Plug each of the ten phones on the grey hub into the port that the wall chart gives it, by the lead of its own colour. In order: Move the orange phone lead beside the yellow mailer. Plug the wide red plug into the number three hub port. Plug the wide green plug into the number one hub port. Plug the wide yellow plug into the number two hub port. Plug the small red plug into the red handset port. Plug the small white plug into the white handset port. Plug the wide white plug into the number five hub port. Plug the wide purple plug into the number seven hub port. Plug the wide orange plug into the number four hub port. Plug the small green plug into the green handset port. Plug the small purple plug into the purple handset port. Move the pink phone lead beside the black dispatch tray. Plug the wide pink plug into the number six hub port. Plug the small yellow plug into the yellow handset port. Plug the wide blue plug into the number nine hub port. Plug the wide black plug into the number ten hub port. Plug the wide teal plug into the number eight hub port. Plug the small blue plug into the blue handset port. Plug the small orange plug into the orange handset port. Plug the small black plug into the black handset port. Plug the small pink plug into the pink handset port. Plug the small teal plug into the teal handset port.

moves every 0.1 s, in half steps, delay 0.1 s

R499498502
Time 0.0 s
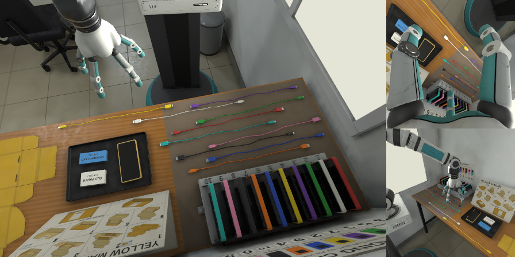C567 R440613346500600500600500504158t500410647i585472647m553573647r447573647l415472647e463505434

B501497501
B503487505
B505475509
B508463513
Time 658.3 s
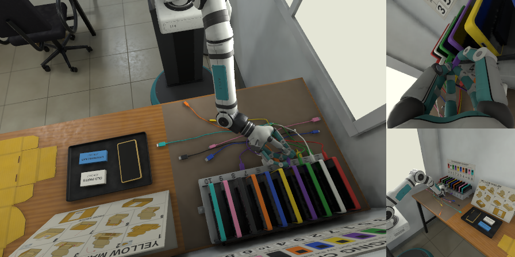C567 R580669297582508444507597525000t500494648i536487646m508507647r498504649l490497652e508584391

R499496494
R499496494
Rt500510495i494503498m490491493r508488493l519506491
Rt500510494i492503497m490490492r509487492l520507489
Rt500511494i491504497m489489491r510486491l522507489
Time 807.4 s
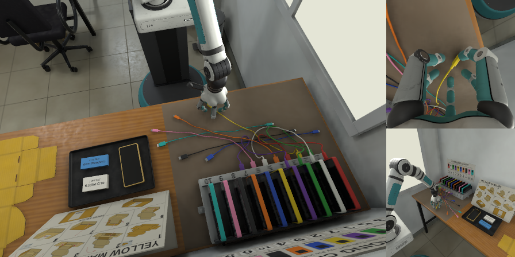C567 R517689355499600501595500532046t500470647i537488646m519526646r481526647l468489646e483553417

R500510498507500504500t500505500m497496500r503496500l504502500
R500512498507500504500t500505500m497496500r503496500l504501500
R500512498507500504500t500505500i495501500m497496500r503496500l504501500
R500512498507500504500t500505500m497496500r503495500l504501500
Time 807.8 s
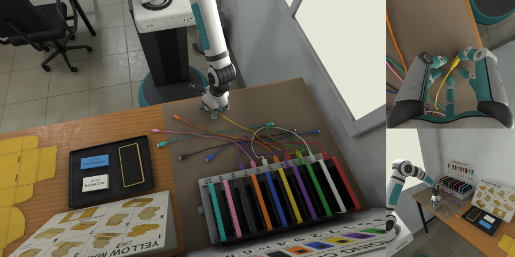C567 R517689355495600507595502532037t500475647i536488646m516522647r484522647l472491646e485556414

R500512500505500505500t500505500m497496500r503495500l504501500
R498510500503500503500t500505500m497496500r503495500l504501500
Rt500505500m497496500r503496500l504501500
Rt500505500m497496500r503496500l504501500
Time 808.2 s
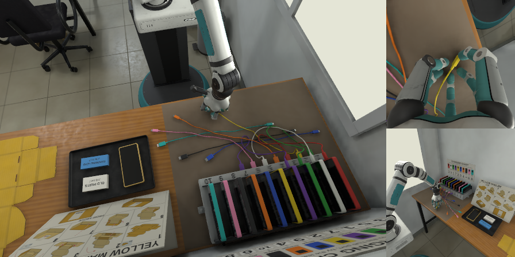C567 R517690355491599513595505532025t500481647i536488646m513517647r488517647l477492646e487559412

Rt500506500i499500500m497496500r503496500l504501501
Rt500506500m497496500r503496500l504501501
Rt500506500i500500501m497496500r503496500l504502501
Rt500506500i500500501m497495500r503496500l504502501
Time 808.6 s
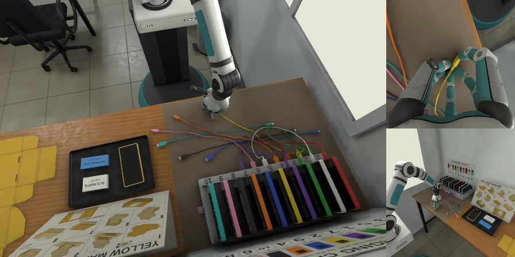C567 R517690354491599513595505532011t500489647i537488646m509513647r492512647l482494646e486559412

Rt500506500m497495500r503496500l504502500
Rm496495500r503495500l505502500
Rt500502499i500499500m495494500r504495501l505502499
Rm494494501r505494501l505502500
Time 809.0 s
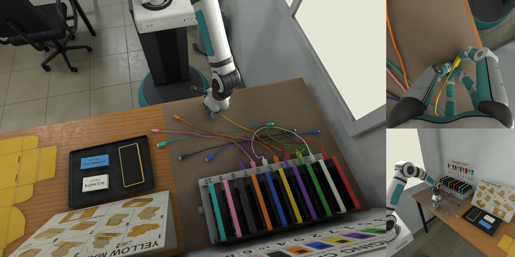C567 R517690354491599513595505532002t500494648i538488646m507508648r494508648l486495647e486559412

Rm493493499r505494500l506502499
Rm493493498r505495499l507503499
Rm492494496r504495498l509504500
Ri499500500m494498498l510504500
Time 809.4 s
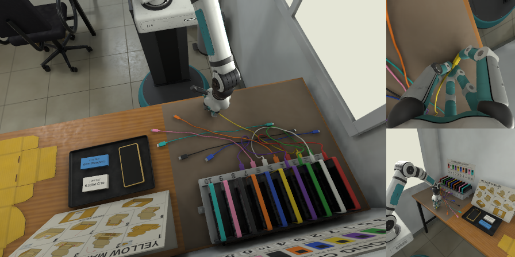C567 R518690354491599512595504532000t500492648i539487647m508505651r497504650l488495649e486558412

Ri499500500l510504499
Rl510504497
Rt500505498i498501500m492496497l508503496
Rt500508496i493503498m488492494r506490495l513504493
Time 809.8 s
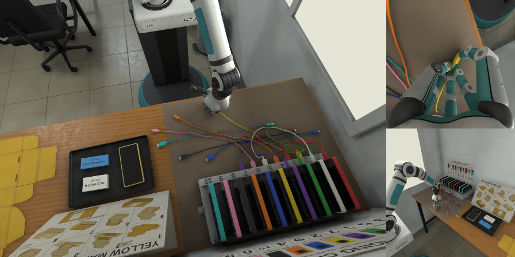C567 R518689354492599511595504532001t500491648i539487647m509504651r498506650l492497651e486558412

Rt500512493i488504496m485487490r509485491l518506489
Rt500513492i486505495m483486489r509484490l519506489
Rt500512493
R498512507i487505496m484488490
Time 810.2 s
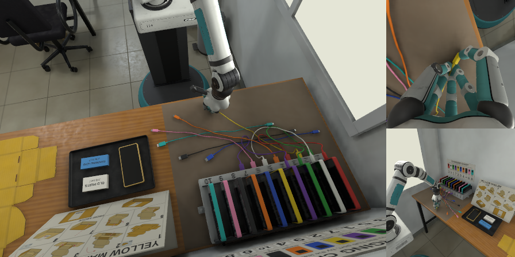C567 R517689354491599511595505532000t500493648i538487646m509502650r499507650l492499651e486558412

R498510507502500500500
hold
R498508507
hold
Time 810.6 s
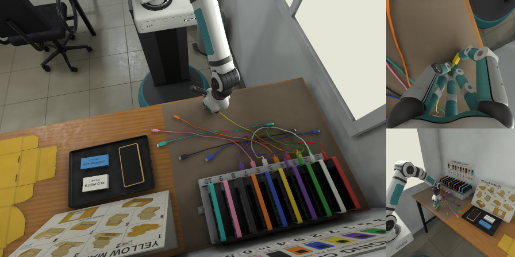C567 R517689354492599511595505532000t500493648i538487646m508501650r499507650l492499651e486558412

R498504507
R498494507504500501500
R499484506505500503500
R499474502505500503500
R498470500505500503500
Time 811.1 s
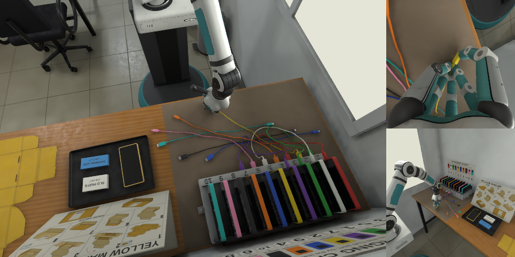C567 R518688355490599513595505532000t500493647i538487647m508501650r499507650l492499651e486558413

R498470500505500503500
R498472500
R498482500502500501500
hold
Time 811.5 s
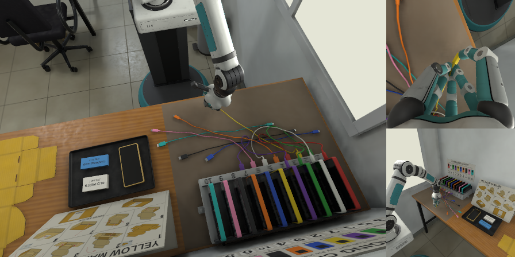C567 R517681354488598516595506532000t500493647i538487647m508501650r499507650l492499651e485556414

hold
hold
hold
B503501500
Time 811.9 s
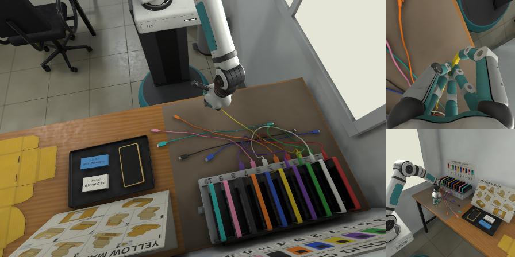C567 R517681354488598517595506532000t500493647i538487647m508501650r499507650l492499651e486557414

B511503500
B522506500
R500500498 B533510500
B540512500
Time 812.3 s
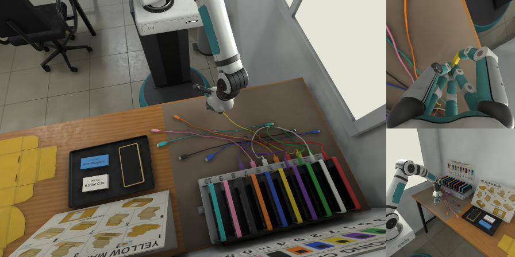C567 R520681349488598517595506532000t500493647i538487647m508501650r499507650l492499651e488557409

B543513501
B542513501
B539512500
B532509500
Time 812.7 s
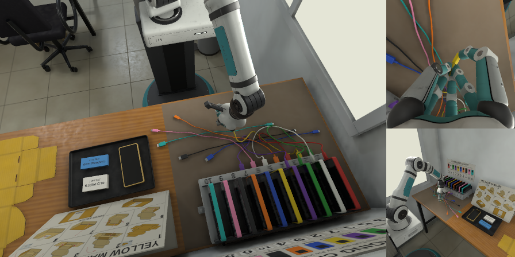C567 R531681330488598517595506532000t500493647i538487647m508501650r499507650l492499651e499557389

B522506500
B510503500
hold
hold
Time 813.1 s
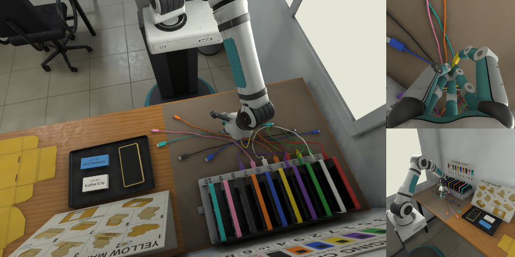C567 R534681325488598517595506532000t500493647i538487647m508501650r499507650l492499651e502556384

hold
hold
hold
hold
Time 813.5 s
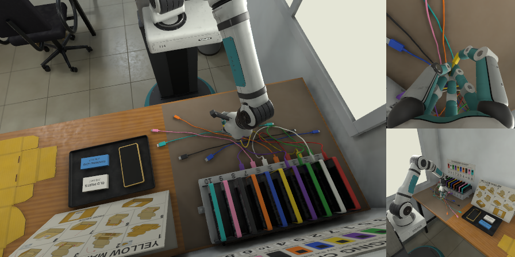C567 R534681325488598517595506532000t500493647i538487647m508501650r499507650l492499651e502557384

hold
R499494502498492500500
R499488502495484503500
R499482504493474504500
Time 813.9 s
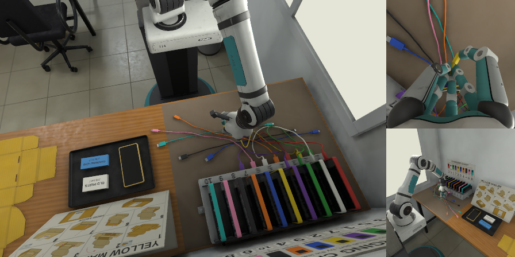C567 R534680325486598514592508537000t500493647i538487647m508501650r499507650l492499651e502556385

R498478507491468504500
R498476507491466506500
R499476504491464506500
R501476504491464506500
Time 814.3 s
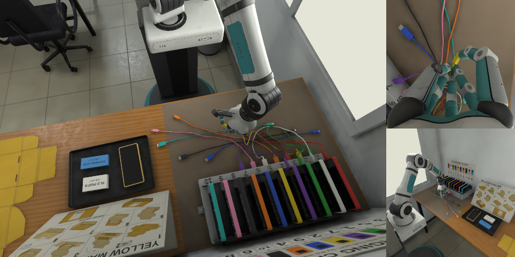C567 R534676325480598504580514559000t500493647i538487647m508501650r499507650l492499651e502552390

R503476503492466508500
R505478503492466508500
R506480501491464506500
R508480500492464508500
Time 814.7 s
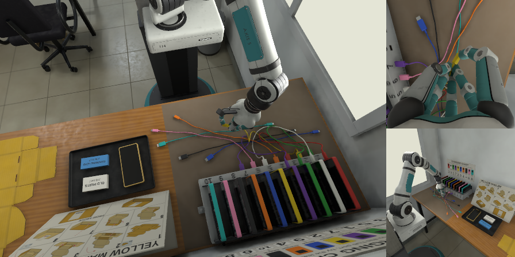C567 R535671325475596491560523577000t500493647i538487647m508501650r499507650l492499651e503548396

R512480499492466508500
R514482499492466508500
R512484499494466508500
R512484499494464510500
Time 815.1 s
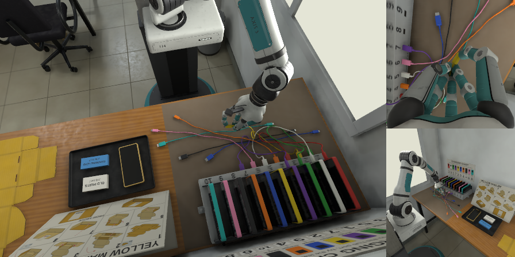C567 R538668324473594479537530588000t500493647i538487647m508501650r499507650l492499651e503546399

R514484497492464510500
R516486496492466510500
R516488496494466510500
R515488494494466510500
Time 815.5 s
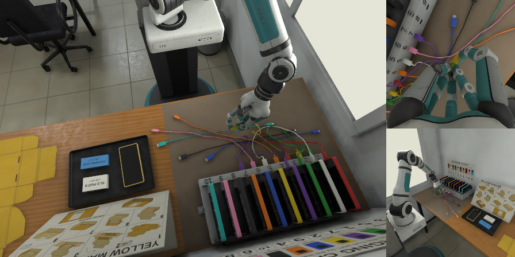C567 R541665323472591469513536592000t500493647i538487647m508501650r499507650l492499651e504545402

R515490494495466512500
R515492492495466512500
R517494492495466512500
R516494490495466514500
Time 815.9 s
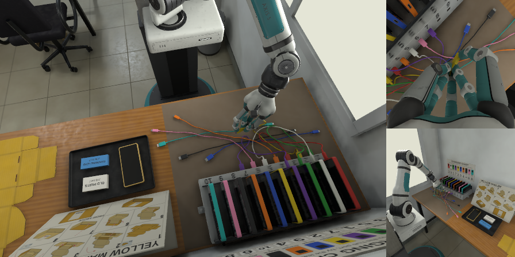C567 R546663320474587457482539590000t500493647i538487647m508501650r499507650l492499651e505545404

R516496490495468514500
R516498488495468514500
R516500488495466514500
R516500488493466514500
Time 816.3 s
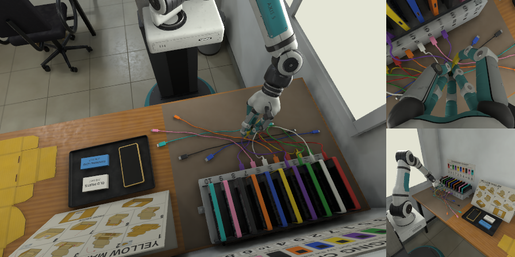C567 R550663317477582448456539581000t500493647i538487647m508501650r499507650l492499651e507546404

R516500488494468516500
R513502486496468516500
R515502484496468516500
R513504486496468517500
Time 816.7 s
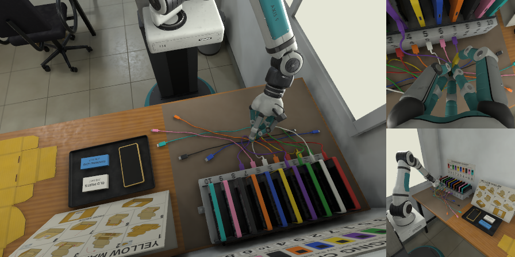C567 R553664314481578441436535568000t500493647i538487647m508501650r499507650l492499651e509547403

R513504486496468517500
R513506485496468517500
R512506483496468517500
R510506483496468517500
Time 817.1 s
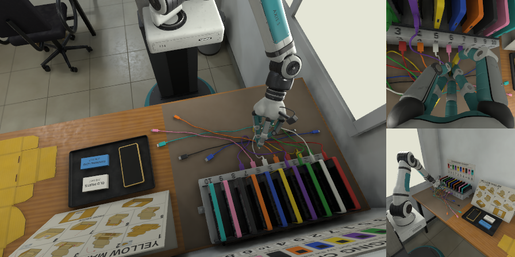C567 R557665310486574434415525547000t500493647i538487647m508501650r499507650l492499651e511549402

R510508483496470517500
R510508483497470519500
R508508482497470519500
R506510482497470519500
